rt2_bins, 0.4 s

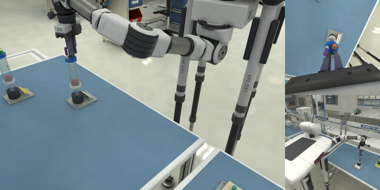R 539 -468 255, 1 1 -100, -96 -28 -1, 12. Base. Camera 1116 260 642, -69 -46 -56, -56 83 1

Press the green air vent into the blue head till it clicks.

0 129 128 117 128 128 128 254 128 128 128
